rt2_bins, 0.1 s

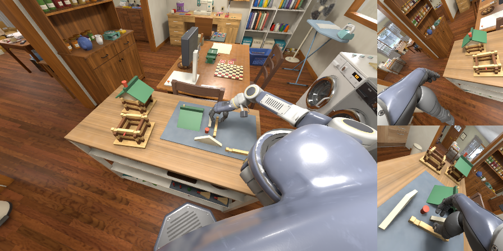R 441 -403 103, 5 6 -100, 70 71 8, 22, tips 15 28 124, 24 65 125, 7 65 125, -10 40 66, -21 40 60. L 465 305 428, 0 0 -100, -100 0 0, 96, tips 15 12 123, 21 -106 124, 4 -106 125, -13 -107 122, -28 -104 102. Base. Head -28 51. Camera 100 -37 646, 55 -30 -78, -47 -88 0

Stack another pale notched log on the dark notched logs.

0 127 126 119 128 128 129 196 128 128 128 128 128 128 128 128 128 128 128 128 128 128 128 128 128 128 128 128 128 0 128 128 128 128 128 128 128 128 128 128 128 128 128 128 128 128 128 128 128 128
